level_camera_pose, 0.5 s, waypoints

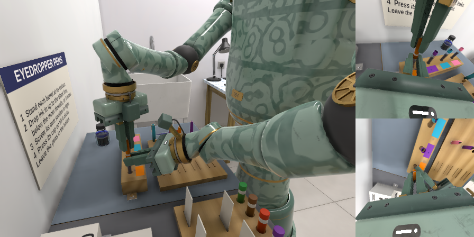R -125 243 414, -1 100 1, 69 0 73, 9. L -118 284 412, -92 34 19, 20 -1 98, 11. Base. Camera 367, 0 39 92, 100 0 0
R469561353499600501569500573009 L471571353408534519520499598011 B500500500

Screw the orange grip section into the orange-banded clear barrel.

R469561353500600500468500595024 L471571353408534519520499598000
